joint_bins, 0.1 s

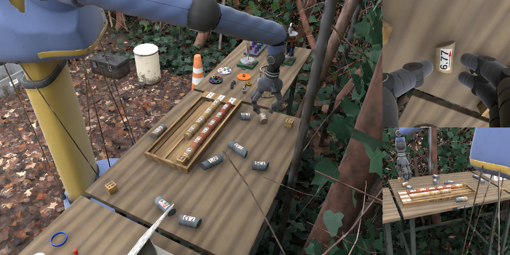R joints 81 16 -111 57 -68 8 -43, 913 -132 73, -8 1 -100, -100 6 8, 39, tips 0 -31 177, 15 30 178, -15 30 178. Torso joints 866. Base. Camera 606 -1409 953, -3 79 -61, 100 1 -4

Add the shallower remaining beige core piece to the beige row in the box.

128 128 128 127 128 128 128 65 128 128 128 128 128 128 128 128 128 128 128 128 128
